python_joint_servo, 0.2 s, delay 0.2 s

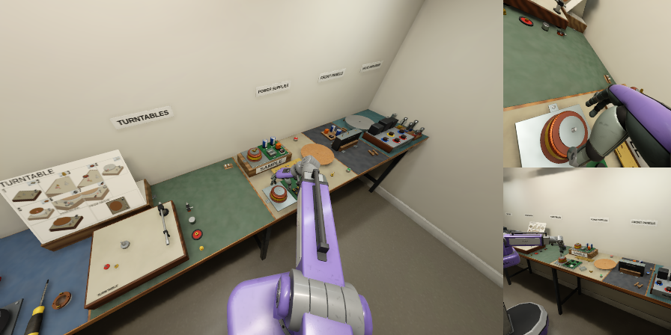R joints 23 84 34 37 -78 -84, 574 -97 101, 0 0 -100, 58 82 0, 69, tips 15 1 122, 22 94 122, 5 77 121, -9 31 78, -18 32 70. Torso joints 674. Base. Camera 35 157 836, 69 -12 -72, -17 -99 0
arm.servo_j([0.397, 1.468, 0.034, 0.650, -1.357, -1.458])
arm.gripper.move(0.069)
arm.move_thumb(0.015, 0.001, 0.122)
arm.move_index(0.022, 0.094, 0.122)
arm.move_middle(0.005, 0.077, 0.121)
arm.move_ring(-0.009, 0.031, 0.078)
arm.move_little(-0.018, 0.032, 0.070)
torso.move(0.674)
base.move(0.000, 0.000, 0.000)

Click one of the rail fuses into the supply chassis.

arm.gripper.move(0.066)
arm.move_thumb(0.015, -0.010, 0.122)
arm.move_index(0.016, 0.103, 0.119)
arm.move_middle(0.006, 0.039, 0.094)
arm.move_little(-0.018, 0.032, 0.071)
